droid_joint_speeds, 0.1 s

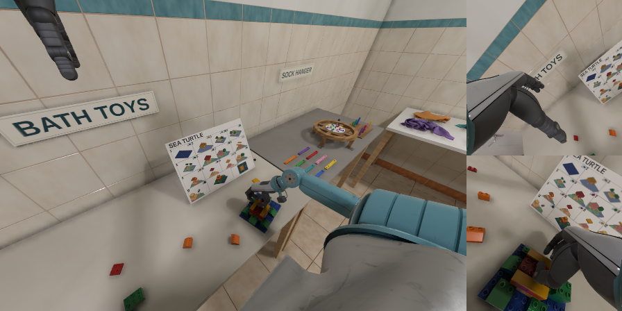R joints -18 48 11 106 69 -52 -12, 363 -384 48, -5 23 -97, 97 23 0, 9, tips 18 29 106, 18 64 108, 6 43 72. L joints 122 -5 -57 62 64 -114 59, 472 -32 598, 0 0 -100, -100 0 0, 96, tips 15 12 123, 21 -106 124, 4 -106 125. Torso joints 385. Base. Camera 111 -55 634, 61 -50 -62, -63 -77 0

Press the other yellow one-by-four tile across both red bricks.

[-0.17, -0.01, 0.00, 0.49, -0.93, 0.10, 0.48, 0.95, 0.000, 0.052, 0.000, 0.004, -0.047, 0.001, 0.000, -0.003, 0.015, 0.00, 0.01, 0.00, 0.01, 0.00, 0.00, 0.00, 0.00, 0.000, 0.000, 0.000, 0.000, 0.000, 0.000, 0.000, 0.000, 0.000, 0.000, 0.000, 0.000, 0.00]
